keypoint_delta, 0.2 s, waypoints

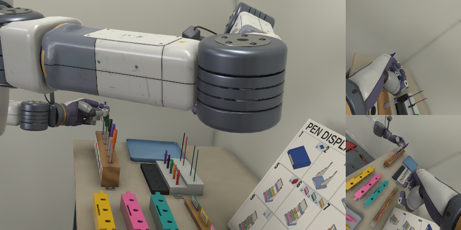R 82 213 894, 0 100 0, -39 0 92, 3, tips 17 34 106, 18 61 108, 6 43 74, -10 40 66, -21 39 59. L -138 310 1246, 99 5 15, 15 0 -99, 0, tips 18 -39 106, 19 -52 108, 7 -44 67, -10 -41 59, -22 -40 54. Camera 1245, 3 23 97, 99 -13 0

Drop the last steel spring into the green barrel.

R500499500502500495499500503t500500500i500501500m500501500r500500499l500500499 L500504499501500502500500502t500498498i500502499m500500500r500500500l500500500
